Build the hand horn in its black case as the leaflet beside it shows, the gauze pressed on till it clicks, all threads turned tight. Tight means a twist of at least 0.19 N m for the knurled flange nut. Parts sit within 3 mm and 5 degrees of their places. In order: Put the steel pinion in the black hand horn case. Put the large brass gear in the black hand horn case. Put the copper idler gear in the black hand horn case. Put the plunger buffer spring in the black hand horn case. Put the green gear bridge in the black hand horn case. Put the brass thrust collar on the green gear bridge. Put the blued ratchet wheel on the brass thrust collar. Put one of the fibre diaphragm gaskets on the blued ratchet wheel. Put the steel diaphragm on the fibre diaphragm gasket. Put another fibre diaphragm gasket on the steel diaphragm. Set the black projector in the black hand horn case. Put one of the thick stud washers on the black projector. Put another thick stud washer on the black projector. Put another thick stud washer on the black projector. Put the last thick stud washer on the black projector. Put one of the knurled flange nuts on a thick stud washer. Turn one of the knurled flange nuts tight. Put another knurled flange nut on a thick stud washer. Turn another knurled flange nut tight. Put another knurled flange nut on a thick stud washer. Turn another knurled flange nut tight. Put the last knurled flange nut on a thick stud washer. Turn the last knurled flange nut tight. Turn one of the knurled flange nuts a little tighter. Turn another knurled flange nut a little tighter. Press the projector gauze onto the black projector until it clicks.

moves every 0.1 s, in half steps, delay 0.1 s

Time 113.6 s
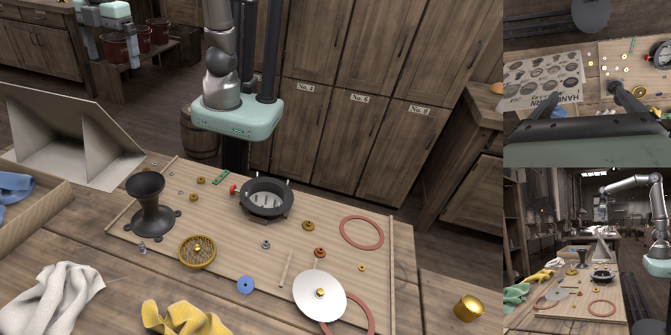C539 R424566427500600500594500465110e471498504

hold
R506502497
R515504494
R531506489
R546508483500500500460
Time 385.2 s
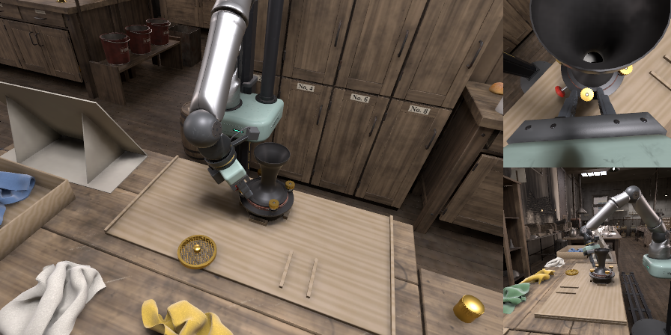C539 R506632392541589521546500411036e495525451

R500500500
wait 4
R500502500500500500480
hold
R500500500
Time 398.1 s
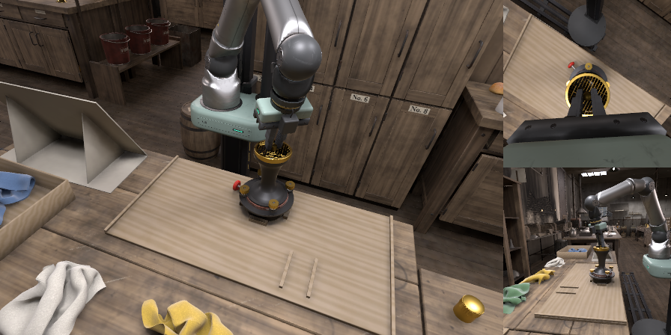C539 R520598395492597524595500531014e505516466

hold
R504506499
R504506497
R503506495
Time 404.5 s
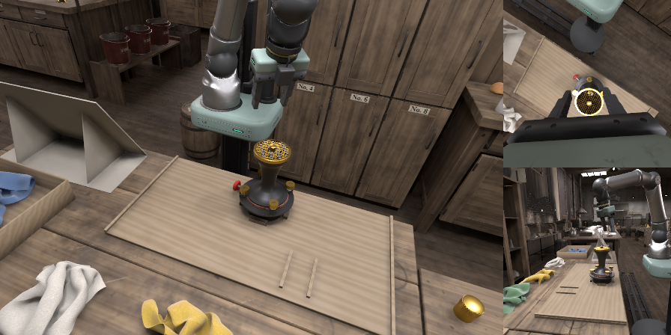C539 R516577408492597524595500531059e498506480

R500500500
hold
hold
hold
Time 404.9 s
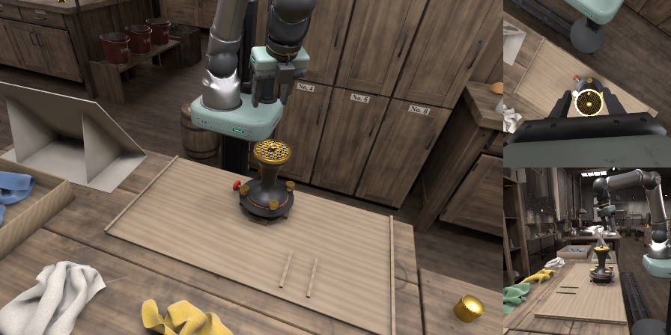C539 R516577408492597524595500531059e498506480

hold
hold
hold
hold
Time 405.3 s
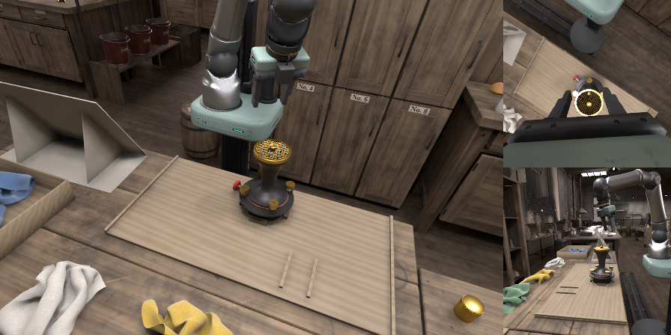C539 R516577408492597524595500531059e498506480

hold
hold
hold
hold
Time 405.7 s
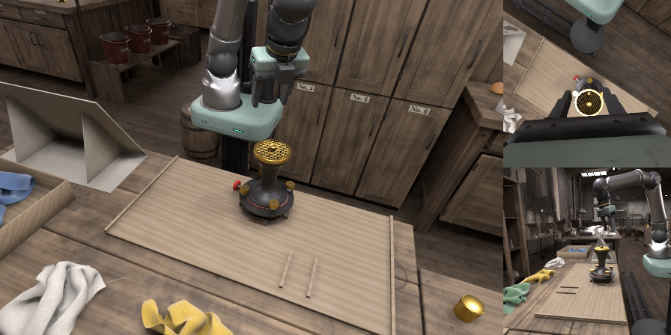C539 R516577408492597524595500531059e498506480

done
